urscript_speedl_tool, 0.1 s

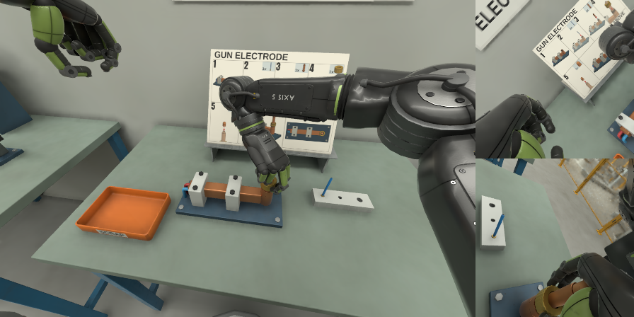R 79 340 300, -1 100 0, 64 0 -77, 32, tips 16 23 124, 24 71 125, 6 70 125, -10 41 57, -22 42 52. L -239 96 322, 0 100 0, -39 0 -92, 9, tips 17 -30 106, 18 -64 108, 7 -44 74, -10 -40 66, -21 -39 60. Base. Head 9 41. Camera 1309, 0 66 75, 100 0 0

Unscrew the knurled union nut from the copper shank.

speedl(in_tool([0.002, -0.005, 0.000, 0.00, 0.04, -2.10]), a=5) # right
rq_move(209) # right
set_thumb([0.000, 0.016, -0.005]) # right
set_index([0.000, 0.000, 0.000]) # right
set_middle([-0.004, -0.009, -0.004]) # right
set_ring([-0.009, 0.008, -0.006]) # right
set_little([0.000, 0.000, 0.000]) # right
speedl(in_tool([0.000, 0.000, 0.000, 0.00, 0.00, 0.00]), a=5) # left
rq_move(230) # left
set_thumb([0.000, 0.000, 0.000]) # left
set_index([0.000, 0.000, 0.000]) # left
set_middle([0.000, 0.000, 0.000]) # left
set_ring([0.000, 0.000, 0.000]) # left
set_little([0.000, 0.000, 0.000]) # left
set_base([0.000, 0.000, 0.00])
set_head([0.00, 0.00])
